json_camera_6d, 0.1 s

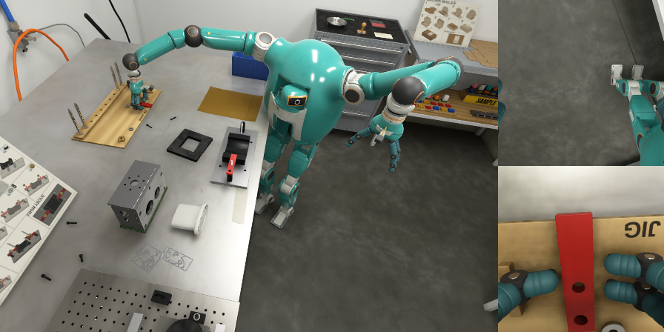R -537 -304 1409, -8 66 75, -15 74 -66, 34, tips 0 -26 129, 12 25 130, -12 25 130. L 388 -37 890, -8 66 74, -78 -51 37, 126, tips 0 75 145, 12 -74 147, -12 -74 147. Base. Camera 1804, 8 -66 -75
{"right": {"position": [-0.537, -0.304, 1.409], "rotation": [0.986, 0.163, -0.041, -0.149, 0.735, -0.661], "gripper": 0.034, "thumb": [0.000, -0.026, 0.129], "index": [0.012, 0.025, 0.130], "middle": [-0.012, 0.025, 0.130]}, "left": {"position": [0.388, -0.037, 0.890], "rotation": [-0.624, 0.551, -0.554, -0.778, -0.506, 0.372], "gripper": 0.126, "thumb": [0.000, 0.075, 0.145], "index": [0.012, -0.074, 0.147], "middle": [-0.012, -0.074, 0.147]}, "base": [0.000, 0.000, 0.000]}

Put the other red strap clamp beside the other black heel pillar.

{"right": {"position": [-0.537, -0.304, 1.411], "rotation": [0.986, 0.163, -0.043, -0.150, 0.731, -0.666], "gripper": 0.025, "thumb": [0.000, -0.021, 0.129], "index": [0.012, 0.021, 0.130], "middle": [-0.012, 0.021, 0.130]}, "left": {"position": [0.387, -0.038, 0.890], "rotation": [-0.624, 0.550, -0.555, -0.778, -0.506, 0.372], "gripper": 0.126, "thumb": [0.000, 0.075, 0.145], "index": [0.012, -0.074, 0.147], "middle": [-0.012, -0.074, 0.147]}, "base": [0.000, 0.000, 0.000]}
